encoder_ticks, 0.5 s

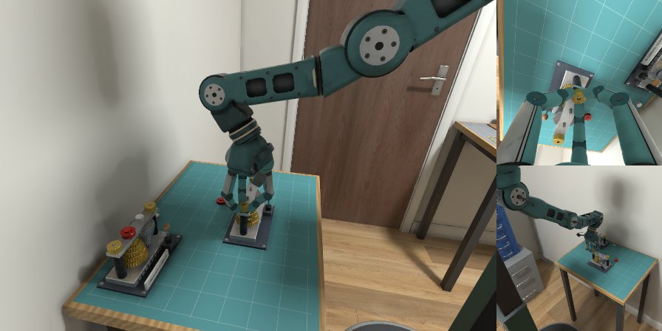R joints 0 43 34 6 -112 9, 537 10 105, 8 -1 -100, 99 -15 8, 18, tips 0 -17 152, 15 8 152, -15 9 152. Torso joints 824. Base. Camera 439 497 461, 16 -87 -47, -98 -20 3
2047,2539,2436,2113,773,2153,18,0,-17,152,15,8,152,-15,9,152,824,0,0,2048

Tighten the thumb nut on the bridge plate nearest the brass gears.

2129,2392,2705,2465,898,2786,3,0,-7,147,3,2,145,-1,0,144,824,0,0,2048
